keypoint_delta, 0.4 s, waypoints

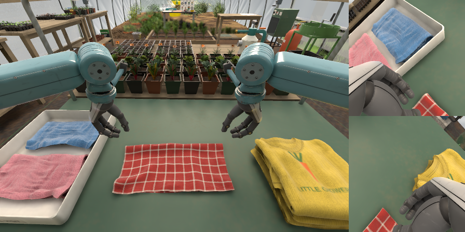R 176 336 330, -43 90 3, 90 43 4, 21, tips 15 29 125, 21 64 125, 4 65 125. L -170 335 330, 44 90 3, 90 -44 -2, 20, tips 15 -29 124, 21 -64 125, 4 -64 125. Base. Head 0 40. Camera 451, 0 64 77, 100 0 0

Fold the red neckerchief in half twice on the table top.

R483486497532519473536508510t500500500i500500500m500500500 L549488514464520473467507506t500500500i500500500m500500500 B500500500
